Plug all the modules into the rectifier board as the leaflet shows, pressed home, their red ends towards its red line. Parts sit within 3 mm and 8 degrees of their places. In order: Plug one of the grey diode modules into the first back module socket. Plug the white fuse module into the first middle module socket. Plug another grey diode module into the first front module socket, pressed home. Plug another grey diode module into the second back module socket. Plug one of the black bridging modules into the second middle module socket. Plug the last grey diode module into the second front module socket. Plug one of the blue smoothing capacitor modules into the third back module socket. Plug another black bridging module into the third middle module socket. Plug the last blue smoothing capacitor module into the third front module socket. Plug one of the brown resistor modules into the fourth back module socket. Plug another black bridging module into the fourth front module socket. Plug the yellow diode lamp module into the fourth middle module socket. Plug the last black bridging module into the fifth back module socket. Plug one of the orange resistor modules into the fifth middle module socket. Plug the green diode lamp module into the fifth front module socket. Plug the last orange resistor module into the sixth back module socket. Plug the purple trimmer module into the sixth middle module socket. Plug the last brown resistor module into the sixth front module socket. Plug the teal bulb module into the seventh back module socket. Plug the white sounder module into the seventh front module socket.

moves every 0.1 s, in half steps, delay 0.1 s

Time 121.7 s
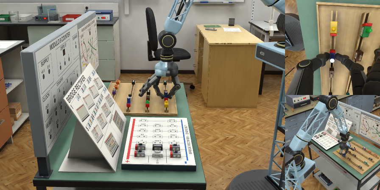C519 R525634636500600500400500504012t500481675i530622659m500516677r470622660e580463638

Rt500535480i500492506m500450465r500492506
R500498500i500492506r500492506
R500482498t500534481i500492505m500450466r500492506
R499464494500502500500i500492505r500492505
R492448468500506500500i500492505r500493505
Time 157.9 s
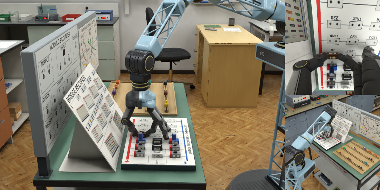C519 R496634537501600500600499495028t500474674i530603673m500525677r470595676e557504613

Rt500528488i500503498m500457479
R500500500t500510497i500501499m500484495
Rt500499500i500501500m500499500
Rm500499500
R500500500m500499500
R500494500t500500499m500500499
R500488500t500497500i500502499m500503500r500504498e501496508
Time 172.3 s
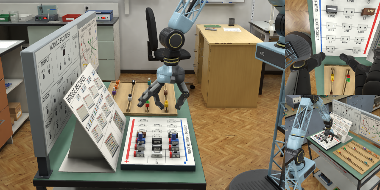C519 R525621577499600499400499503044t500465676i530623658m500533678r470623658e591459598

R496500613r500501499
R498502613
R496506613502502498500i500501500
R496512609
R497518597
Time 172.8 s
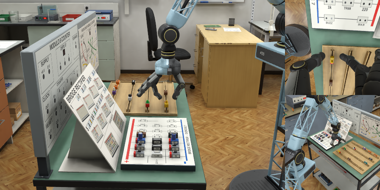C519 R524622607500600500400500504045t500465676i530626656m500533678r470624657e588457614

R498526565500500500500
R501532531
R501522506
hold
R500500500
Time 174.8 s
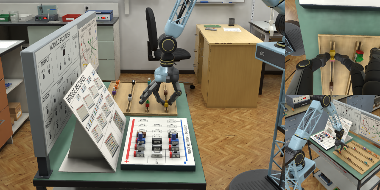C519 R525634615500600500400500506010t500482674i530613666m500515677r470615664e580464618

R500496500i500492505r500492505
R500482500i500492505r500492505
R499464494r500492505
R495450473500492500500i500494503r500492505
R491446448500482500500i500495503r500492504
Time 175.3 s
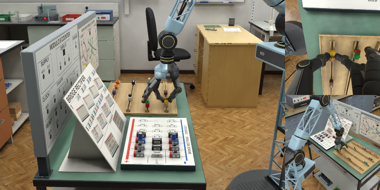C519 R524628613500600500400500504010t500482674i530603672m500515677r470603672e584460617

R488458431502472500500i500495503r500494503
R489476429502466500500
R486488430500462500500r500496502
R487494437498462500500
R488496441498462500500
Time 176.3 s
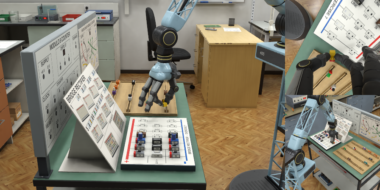C519 R519621580499600500418499442010t500482674i530598675m500515677r470595676e585461609

R492500446500462500500
R491500448498462502500
R491500448498462502500
R491500448498462500500
R492500446500462500500
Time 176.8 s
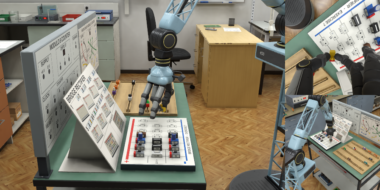C519 R517621566499600499443498418010t500482674i530598675m500515677r470595676e582465606

R490502443498462500500
R490502441498462500500
R488504441498462502500
R489506437498462502500
R490508433500462500500
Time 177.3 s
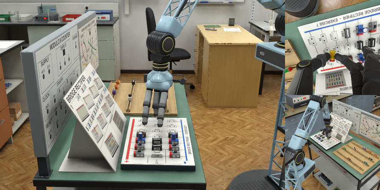C519 R514622551499600498475497403010t500482674i530598675m500515677r470595676e578471603

R489516427500466500500
R489528429498470502500
R493536450498482502500
R496536479
R499522496
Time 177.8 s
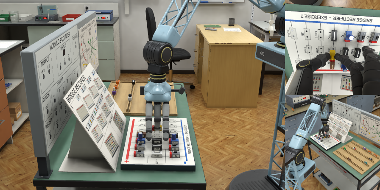C519 R511629536500600497496497400010t500482674i530598675m500515677r470595676e573481596

R500508498500500500500
hold
hold
R502502500
R502504500502500500500
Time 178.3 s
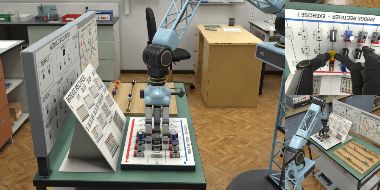C519 R512630536500600497496497400010t500482674i530598675m500515677r470595676e573482596

R502510498
R500516498
R500524500
R500530502
R500538502
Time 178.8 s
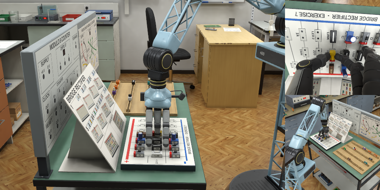C519 R512633536499600498496498400010t500482673i530598675m500516676r470595676e572484594

R500540502
R500540500
R500530500
R500516500
R500500502
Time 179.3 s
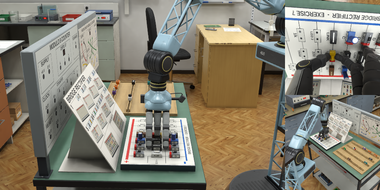C519 R512634536499600498496498400010t500482673i530598675m500516676r470595676e571485594

R502498502
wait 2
R500498502t500518493m500472487
Rt500500499m500499500
R500496500t500499500m500499500
R500494500m500500499
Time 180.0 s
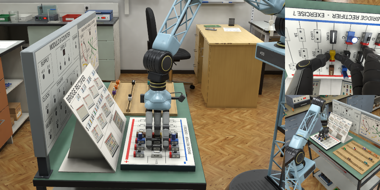C519 R512634536500600498496498400014t500480674i530598675m500517677r470595676e572484594

R500480500t500500499m500499499
R499462504t500500499m500500499
R495444530500502500500t500495500i500502499m500504500r500502499
R489438559500506500500t500489502i500514492m500511501r500516492
R486454589500514498500t500485502i500515491m500514501r500520488
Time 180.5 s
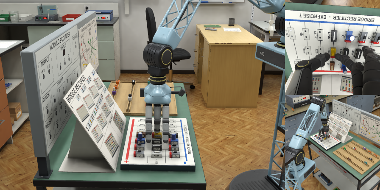C519 R511625539499600498495498400019t500478674i530600675m500520677r470596676e575477599

R481476606500522498500i500513492m500511501r500520487
R479494614502526498500t500493501i500507495r500511491
R481500614502530500500i500505496m500503501r500510492
R481500614500532500500i500507494r500509492
R481500616500532500500i500507494m500501500
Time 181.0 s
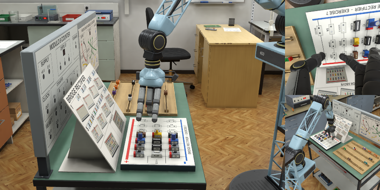C519 R506621567499600499474499404044t500465676i530616664m500533678r470617663e576470613

R479500616502534498500i500507494r500505496
R479498614502536500500i500505496r500503497
R480500612500538500500r500505496
R479500616500538500500
R481500616502538498500
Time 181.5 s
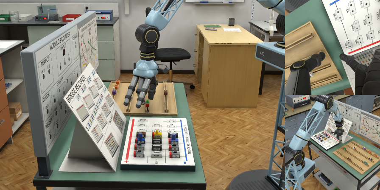C519 R501621597499600499444499417045t500465676i530624657m500533678r470623659e576468626

R481500614502540498500r500501499
R482500613500540500500
R479500614500538500500
R479500614502538500500
R479500614502540500500
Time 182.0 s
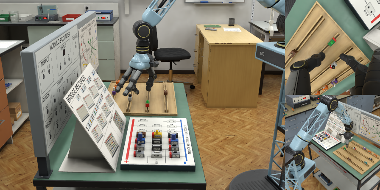C519 R495620628500600499419499442045t500465676i530624658m500533678r470624657e575468638

R479500614502538500500
R481500616500536500500
R481498614500536500500
R480498612500536500500
R480500612502532500500
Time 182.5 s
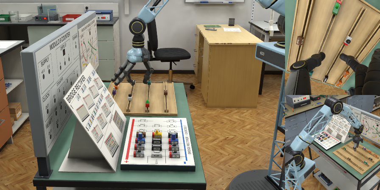C519 R490620658500600500404500473045t500465676i530624658m500533678r470624657e573472650

R481502614502530500500
R479500614500530500500
R481502614500528500500
R480512608502520500500
R483522594502514500500
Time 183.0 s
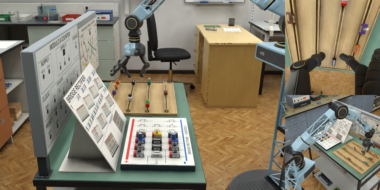C519 R485621688500600500400500500045t500465676i530624658m500533678r470624657e570481662

R489532561
R497536530
R499524504
hold
hold
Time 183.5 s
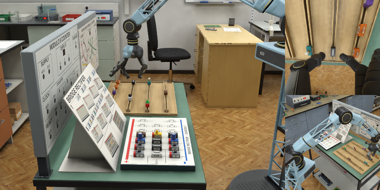C519 R483628699501600500400501504045t500465676i530624658m500533678r470624657e567487667

hold
R498514500500500502500t500501500m500499500
R494526499t500505500m500495500
R496532499t500508500m500492500
R498526500t500511500m500489500
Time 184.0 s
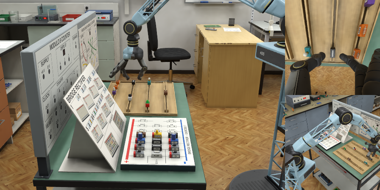C519 R482631699500600500400500504040t500467676i530624658m500531678r470624657e566490667

Rt500511500m500489500
R502504500t500511500m500488500
Rt500504499m500494498r500499501
Rt500516494i500498502m500476490r500495504
Rt500528486i500495504m500459476r500493506
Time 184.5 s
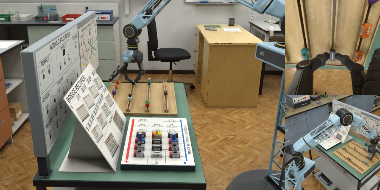C519 R482634699500600500400500504015t500479675i530624658m500517677r470624657e565491668

Rt500536480i500491507m500450466r500492506
R500498500i500492507r500492506
Rt500535480i500492506r500492506
Ri500492505r500492505
Ri500492505r500492505
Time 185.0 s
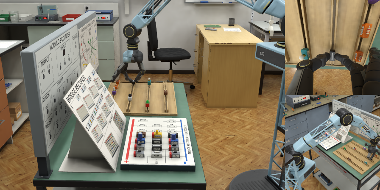C519 R482634699500600500400500504010t500481674i530613667m500515676r470612667e565491668

R500490500i500492505r500492505
R498472498i500492505r500492505
R501454482500502500500i500493504r500492505
R503442450500506500500r500493503
R507450418500512500500
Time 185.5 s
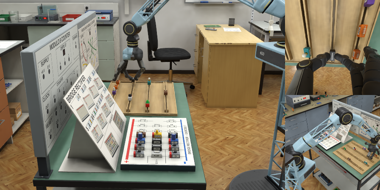C519 R483627696500600500400500505010t500482674i530601674m500515676r470600674e568484664

R509464396500520500500i500497501r500497501
R511482386500528498500r500498501
R511492384500532498500
R511496382500534498500i500497501
R511498384498536498500
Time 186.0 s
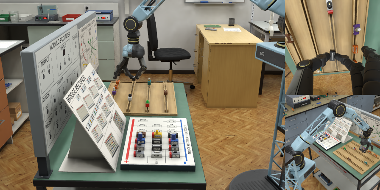C519 R485621668500600500404500527010t500482674i530597675m500515676r470595676e570476644

R511498384498538498500
R510500388500538498500
R510502388500538500500
R510500390500540500500
R509500392498540500500
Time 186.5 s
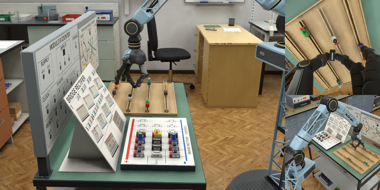C519 R488621639501600500419501559010t500482674i530595676m500515676r470595676e572473623

R509500394498538498500
R509500394500538498500
R509500394500540500500
R511500392500540500500
R511500392498538500500
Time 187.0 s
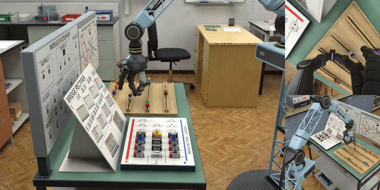C519 R490621610501600499446502584010t500482674i530595676m500515676r470595676e575474604

R510500390498538500500
R511500386500538500500
R511500384500538500500
R511500384500536500500
R511502384498534502500
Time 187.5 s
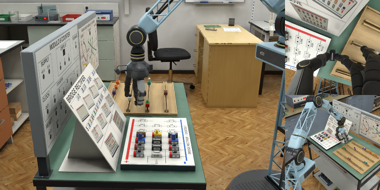C519 R493621581501600498478502598010t500482674i530595676m500515676r470595676e581477584

R511506384498532502500
R510512388500528500500
R509522394500522500500
R509532418500512500500
R504536456
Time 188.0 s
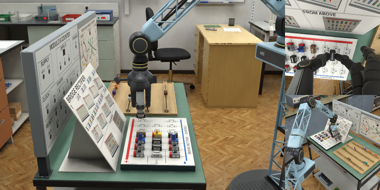C519 R496624552501600497503503600010t500482674i530595676m500515676r470595676e586485568

R501530486498500502500
R498516498
hold
hold
R500500502500500500500
